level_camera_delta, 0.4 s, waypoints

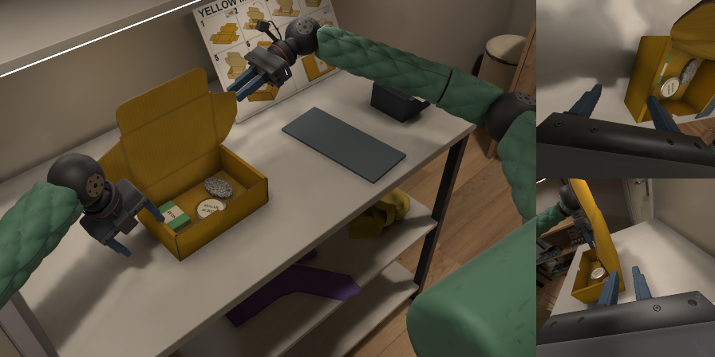R -93 677 990, -75 35 -56, -58 7 81, 24. L -269 769 656, 27 93 25, 69 -37 62, 80. Camera 841, -2 69 72, 100 3 0

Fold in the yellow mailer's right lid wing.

R485501456500487513530 L501510501497500503499
